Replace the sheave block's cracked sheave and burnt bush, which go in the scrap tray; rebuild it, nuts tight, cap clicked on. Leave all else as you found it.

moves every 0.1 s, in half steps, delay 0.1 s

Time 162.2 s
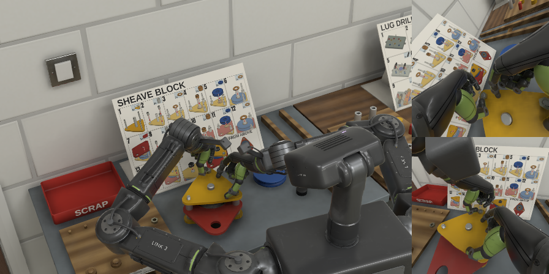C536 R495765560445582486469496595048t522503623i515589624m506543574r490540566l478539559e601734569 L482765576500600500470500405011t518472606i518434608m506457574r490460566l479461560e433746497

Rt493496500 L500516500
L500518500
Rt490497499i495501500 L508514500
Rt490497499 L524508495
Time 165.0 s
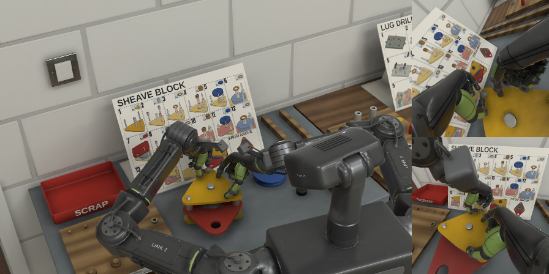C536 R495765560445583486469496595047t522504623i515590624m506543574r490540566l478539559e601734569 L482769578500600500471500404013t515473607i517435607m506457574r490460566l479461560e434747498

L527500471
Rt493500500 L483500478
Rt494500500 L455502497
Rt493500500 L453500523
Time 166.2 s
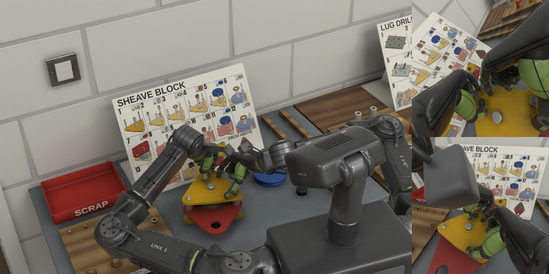C536 R495765560445582485469496595047t522504624i515589624m506543574r490540566l478539559e601734569 L483768574500600500470500405012t517472607i518432608m506457574r490460566l479461560e432747496

L472502532
L516502526
L544500507
L547500482
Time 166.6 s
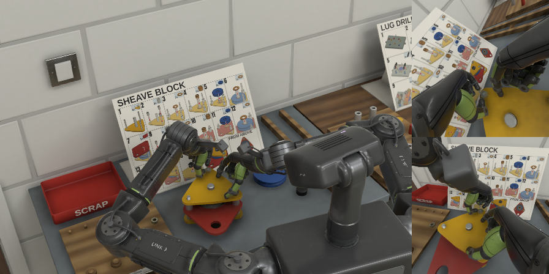C536 R495765560445583486469496595048t522503623i515589624m506543574r490540566l478539559e601734569 L481769579500600500471500404012t515473607i517435607m506457574r490460566l479461560e433747497

L527500471e491494486
Rt494500501 L483500478
Rt494500501 L456500499
L453502523
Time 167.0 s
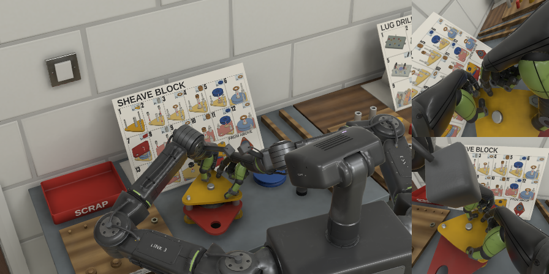C536 R495765560445582486469496595048t522503623i515589624m506543574r490540566l478539559e601734569 L484768574500600501470501405012t517472607i518433608m506457574r490460566l479461560e432746496

Rt493499500 L470502532
L516500526
L544500507
L547500482
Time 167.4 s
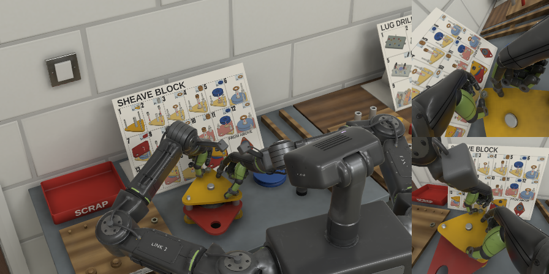C536 R495765560445583486469496595048t522503624i515589624m506543574r490540566l478539559e601734569 L481769579500600500471500404012t515473607i517435607m506457574r490460566l479461560e433747497

L527500471
L483500478
Rt494499500 L455500497
L453500523
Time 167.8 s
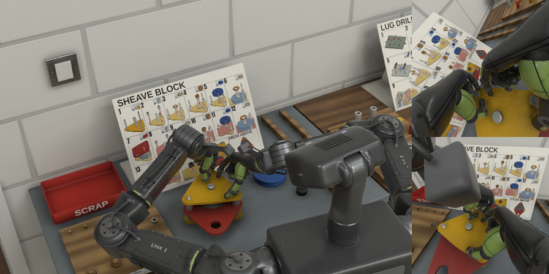C536 R495765560445582486469496595047t522504624i515589624m506543574r490540566l478539559e601734569 L482768574500600501470500405012t517472607i517431608m506457574r490460566l479461560e432747495

Rt493499500 L470502526
L511502509
Rt494499500 L529500498
Rt493499500 L518500497
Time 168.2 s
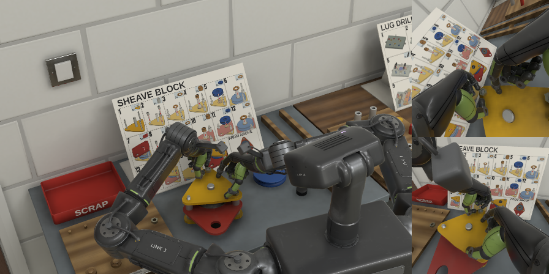C536 R495765560445583486469496595048t522503623i515589624m506543574r490540566l478539559e601734569 L481769577500600500470500404011t517472607i517435607m506457574r490460566l479461560e432747496

hold
Ri495499500
hold
hold
L516500497
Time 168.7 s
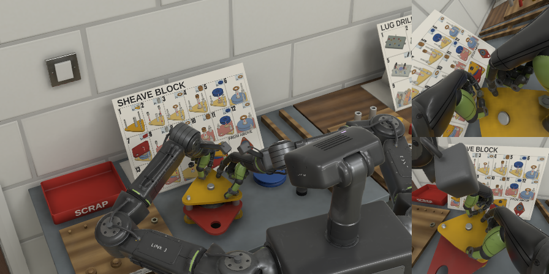C536 R495765560445582486469496595048t522503623i515589624m506543574r490540566l478539559e601734569 L482769576500600500471500404011t517472607i517435607m506457574r490460566l479461560e433747497

Rt493499501 L527500492
L505500488
Rt494499500 L472500492e486494475
Rt493499500 L457502511
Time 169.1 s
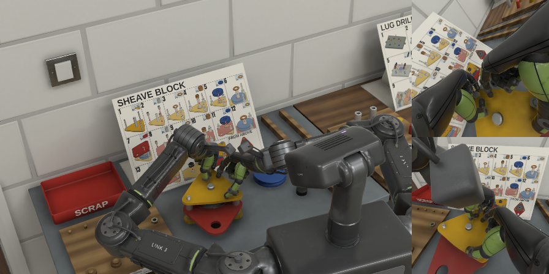C536 R495765560445582485469496595047t522504624i515589624m506543574r490540566l478539559e601734569 L484768574500600500470500404011t517472607i518434608m506457574r490460566l479461560e433747496

L457502530i500502500
Rt493498500 L497502530i500503500
L535500519i500501500
L546500494
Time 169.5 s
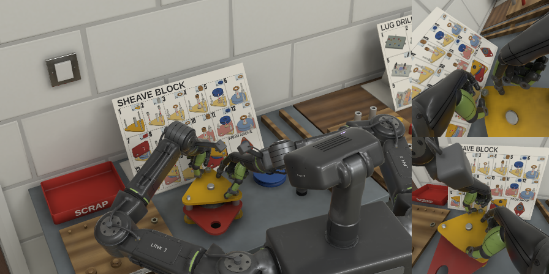C536 R495765560445583485469496595047t522503624i515589624m506543574r490540566l478539559e601734569 L480769579500600500470500404011t517472607i517435608m506457574r490460566l479461560e433747497

L540500473
L506500473t503498499
L466500485
L453502510
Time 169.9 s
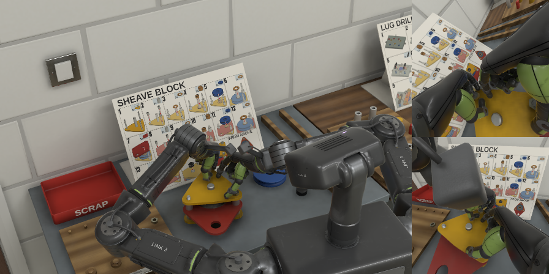C536 R495765560445582485469496595047t522503624i515589624m506543574r490540566l478539559e601734569 L484768574500600500471500404011t517471606i517434608m506457574r490460566l479461560e433747497

Ri495499499 L455504531i500502499
Rt493498499 L495502531i500503499
L535498519t500501500
L548498494
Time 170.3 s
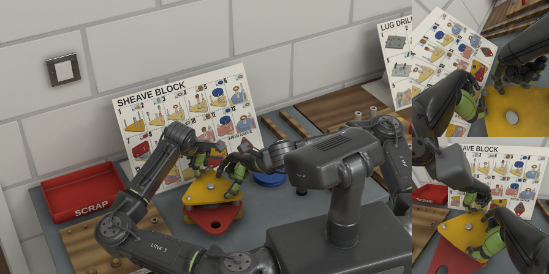C536 R495765560446583485468496595048t522503624i515589623m506543574r490540566l478539559e601734569 L480769579500600500470500404011t517471606i517435608m506457574r490460566l479461560e433747497

L540500473
Ri496499501 L506500473t503498499
Rt494499500 L466500485e485496471
L453500510t500499500e490496482
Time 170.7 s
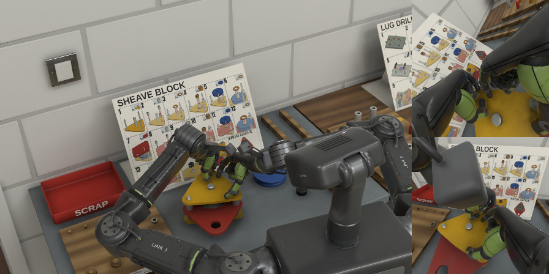C536 R495765560445582485469496595048t522503623i515590624m506543574r490540566l478539559e601734569 L483768574500600500470500405012t518472606i517432608m506457574r490460566l479461560e432747495

Rt494499500 L455502531i500502499e500496500
L495502531i501503499
L533500519i500501500
Rt494499501 L548502494
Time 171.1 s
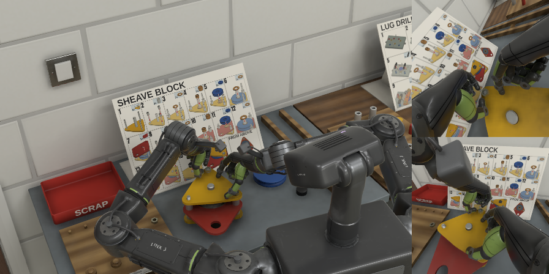C536 R495765560445583486469496595048t522503623i515589624m506543574r490540566l478539559e601734569 L480768579500600500470500404011t517472606i518435608m506457574r490460566l479461560e433746496

Ri495499500 L540500473
Rt494500501 L506500473
Rt493499500 L466500485
L453500510
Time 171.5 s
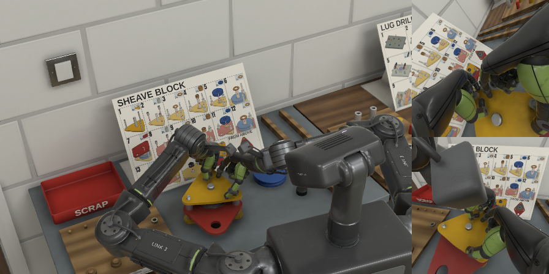C536 R495765560445582485469496595048t522503624i515589624m506543574r490540566l478539559e601734569 L484768574500600500471500404011t517471606i517435608m506457574r490460566l479461560e433746497

L457500532i500501499
L495502531i500503499
Rt494499500 L533500519
L546500494
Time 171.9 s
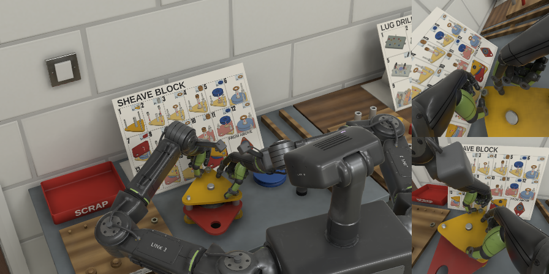C536 R495765560445583485469496595048t522503624i515589624m506543574r490540566l478539559e601734569 L481768579500600500471500404012t516472607i517435608m506457574r490460566l479461560e434747498

L540498473t501499500
L506500473t503498499
L466500485
L453500510
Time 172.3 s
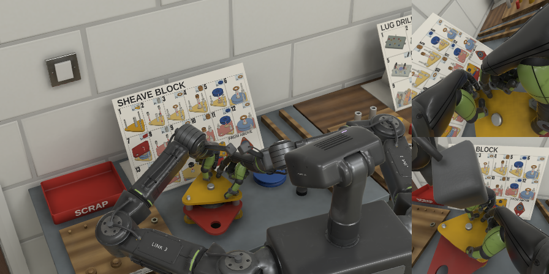C536 R495765560445582485469496595048t522503624i515589624m506543574r490540566l478539559e601734569 L484768574500600500471500404011t517472606i517435608m506457574r490460566l479461560e433747497

L457500532e501496502
Rt493499500 L493502531e507492515
L533500519e515494527
L548500494
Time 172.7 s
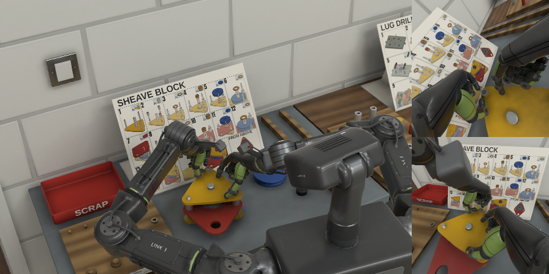C536 R495765560445583485469496595048t522503624i515589624m506543574r490540566l478539559e601735569 L481768579500600500471500404012t517473606i517435608m506457574r490460566l479461560e433746498

L540498473t501499500
L506500473t502498499
L464500486
L451500511
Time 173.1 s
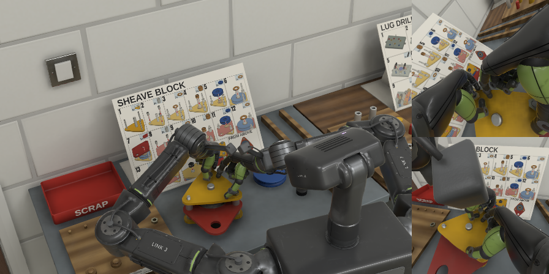C536 R495765560445582485469496595048t522503624i515589624m506543574r490540566l478539559e601734569 L484768574500600500471500404011t517472606i517435608m506457574r490460566l479461560e433746497

L457502532i500501499
L497502530i501503499
Rt494500500 L535500519i500501500
L546500494
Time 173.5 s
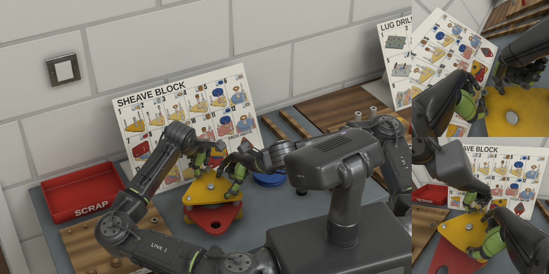C536 R495765560445583485469496595048t522503624i515589624m506543574r490540566l478539559e601734569 L480768578500600500470500404011t517472606i518434608m506457574r490460566l479461560e433747497

L540500473
Rt494501501i495499501 L506500473
L466500485
L453500510
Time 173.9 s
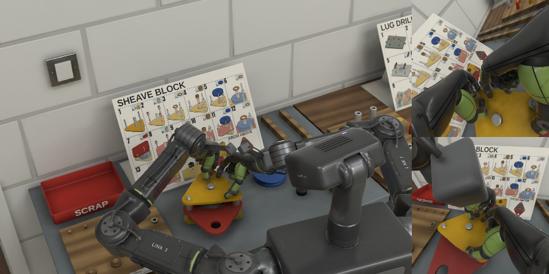C536 R495765560445582486469496595047t522504624i515590625m506543574r490540566l478539559e601734569 L483768574500600500470500405012t517472606i517433608m506457574r490460566l479461560e432747495

L457502532i500501499e500496500
Ri495498499 L493502531i500503499e510494518
L533502519e515492527
Rt494500499 L548502494e509498516
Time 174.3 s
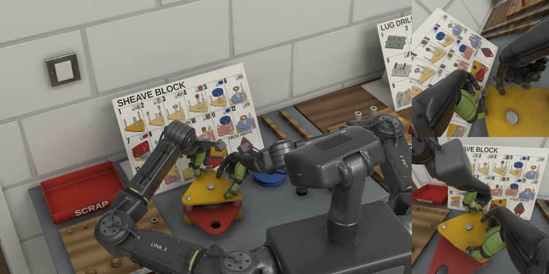C536 R495765560445582485469496595047t522504624i515589624m506543574r490540566l478539559e601734569 L481768579500600500471500404012t517473606i517434608m506457574r490460566l479461560e433746498

L538500474
L503498474
L464500486
L453500510
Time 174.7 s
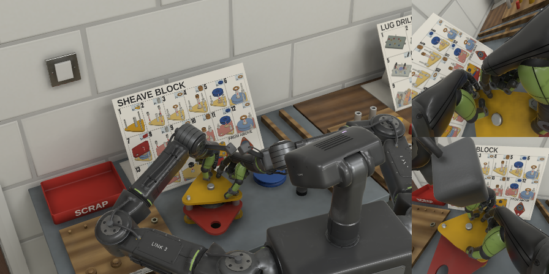C536 R495765560445582486469496595048t522504623i515590624m506543574r490540566l478539559e601734569 L483768574500600501470501404012t517472606i517432609m506457574r490460566l479461560e432746495

L459504529
L493502519
Rt494501500 L525500501
L526498496
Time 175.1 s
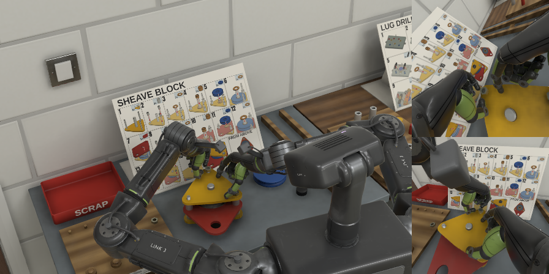C536 R495765560445583486469496595048t522503623i515590624m506543574r490540566l478539559e601734569 L480768577500600500471500404011t517472606i517435608m506457574r490460566l479461560e432747496

L510500499
Rt494502501i496497500
hold
hold
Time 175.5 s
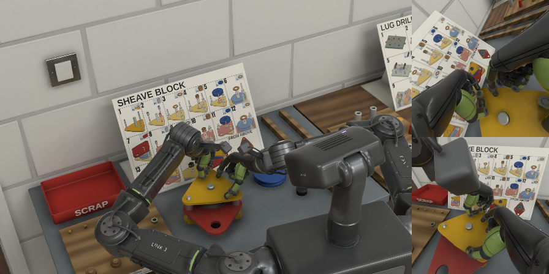C536 R495765560445583486469496595047t522504624i515590624m506543574r490540566l478539559e601734569 L482768576500600500471500404011t517472606i517435608m506457574r490460566l479461560e433747497

Rt494502500
L499500502500506500500
L499500504500540500500
L501500504499572498500
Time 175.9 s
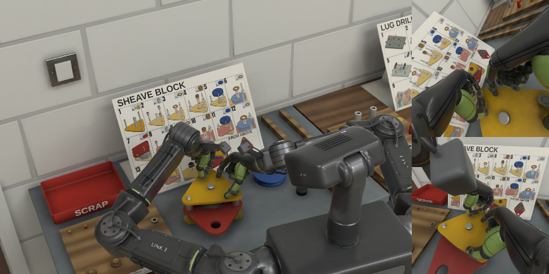C536 R495765560445583485469496595047t522504624i515590624m506543574r490540566l478539559e601734569 L482768576499600500460500409011t517472606i517435608m506457574r490460566l479461560e433747497

Rt494503500 L502500506499556498500
L501500504500522500500
hold
hold
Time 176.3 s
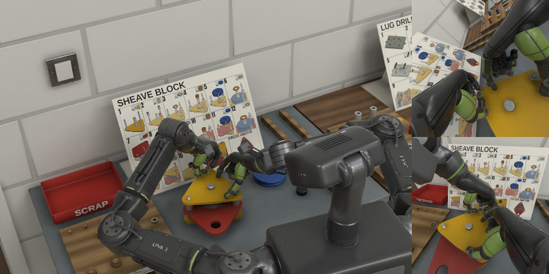C536 R495765560445582486469496595047t522504623i515590624m506543574r490540566l478539559e601734569 L482768576500600500438500422011t517472606i517435608m506457574r490460566l479461560e434748498

Rt494504500
R500536500i496496500
L499502502
Rt495505500
hold
Ri496495500
Rt495505501
hold
Rt494506501i496495501 L499500502t500496500i501505500
Rt495506500
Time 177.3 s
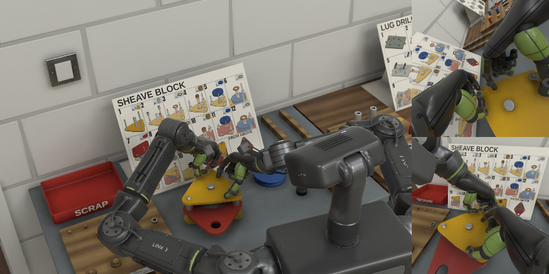C536 R495765560446583485468496595047t522504624i515590623m506543574r490540566l478539559e601734569 L482768576500600500438500421011t517472606i517435608m506457574r490460566l479461560e434748498

Rt494506500 L499498502i501505500
Lt500498500i500501500
L499500502500492500500t500499500
Ri496495500 L499500502500476500500t500500499i500503498m500500499l500500499
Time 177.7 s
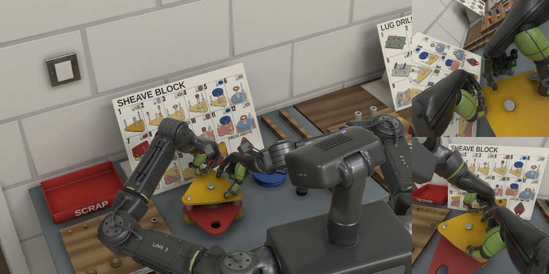C536 R495765560445583486469496595046t522505624i515590624m506543574r490540566l478539559e601734569 L482768576500600500438500421006t517468607i518439608m506457574r490460566l479461560e434748498

Rt495505500 L499498502500474500500t501498498i501506497m500500497r500500497l500500497
L499494502t500496497i501507496l501500497
Rt494505500 L498490501i501506498m500500497r500500497
L499486502t500495498i501506498m500500497r500500497l501499497
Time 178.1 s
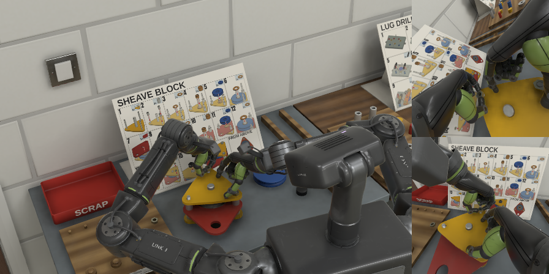C536 R495765560445583486469496595046t522505624i515590624m506543574r490540566l478539559e601734569 L482767576500600500450500414004t518468606i518440607m507457572r490460563l479461557e433748497

Ri496494500 L491484497500494500500m500500497e496484495
Rt494506500 L476482484500486500500m500500497r500500497
L458484467500476500500i501507497m500500497r500500497l500500498
L442492453500468500500
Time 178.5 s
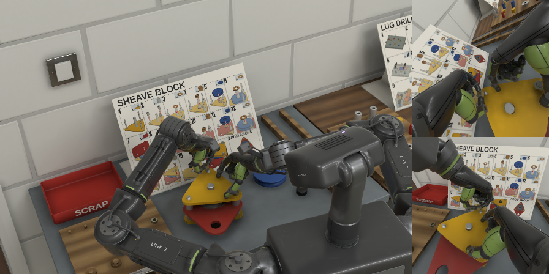C536 R495765560445583485469496595046t522505624i515589624m506543574r490540566l478539559e601734569 L478763574500600500456500410004t518467606i518440608m507457568r490460560l479460554e431745493

L434498447498464501500m500500497r500499497l500500498
Ri496494501 L431500444498464499500
R502526499 L432500443498462499500
R504508501494500495500 L434500443498462501500m500499498r499499499l500499499
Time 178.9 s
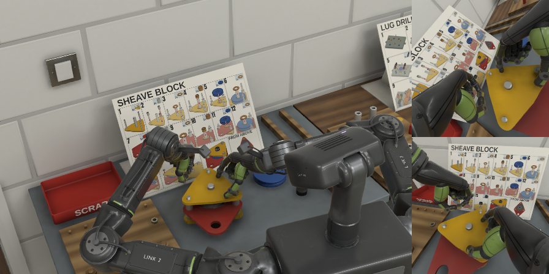C536 R495765560446583485469496595046t522506624i515590624m506543574r490540566l478539559e601734569 L466763563500600500478500403004t518467606i518440608m507457565r490459557l479460552e426745480

R505488503 L435498445500464500500
R507470502t496503500 L435498445500464500500
R508460493498500492500t497497500i499498500 L436498442498462501500m500499499r500498499l500499499
R516466485505500482500t498494500i501504499 L436498440499462502500
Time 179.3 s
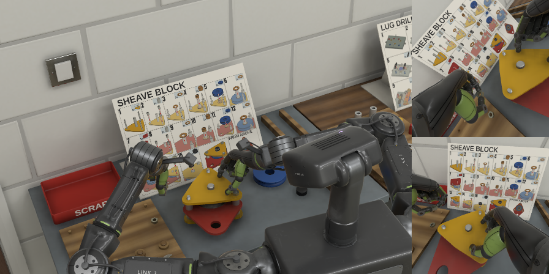C536 R496761560447583484469499595037t516511624i513584625m506543574r490540566l478539559e601730568 L450763550501600500509500400004t518467606i518440608m507456563r490458556l478459551e423744460

R520478477508500472500t499494500i502505499 L439514443501464502500
R522488477510502465500 L450540453500464500500
R522498477512502463500t500498500 L465564469498462501500
R520508477512502463500t499499500 L483578484498462501500
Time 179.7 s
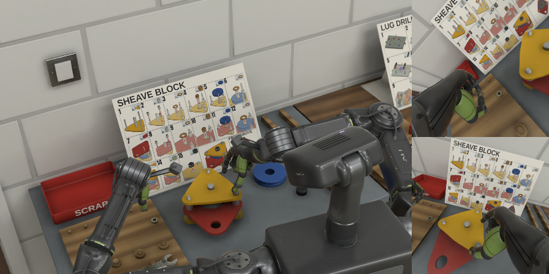C536 R500758556466594490469500595046t515505624i514589624m506543574r490540566l478539559e595719565 L437769539501600500536500407004t518467606i518440608m507455562r490457556l478458551e424743446

R518518482510502464500 L496578495498468501500
R510524486510502465500t501500500 L501566498500474500500
R506522492510500470500 L504546499501484502500
R503518495508500477500 L503530497
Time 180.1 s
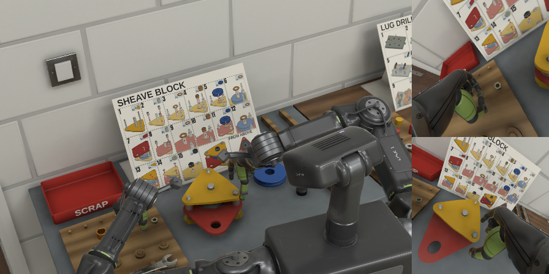C536 R504761553489599496471500596047t514504624i515589624m506543574r490540566l478539559e587715561 L436783538501600499554499416004t518467606i518440608m507455562r490457556l478458551e424744446

R501512498504500486500 L504514499
R501504498503500495500 L502504499500500500500
hold
Ri501500500
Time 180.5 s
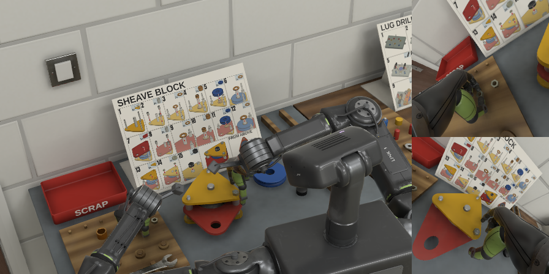C536 R504764552500600500471500596047t515504624i514589624m506543574r490540566l478539559e582714559 L435787538500600500557500418004t518467606i518440608m507455562r490457556l478458551e424745446

hold
hold
R502500499
R500502500
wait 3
L502498499500500500500
hold
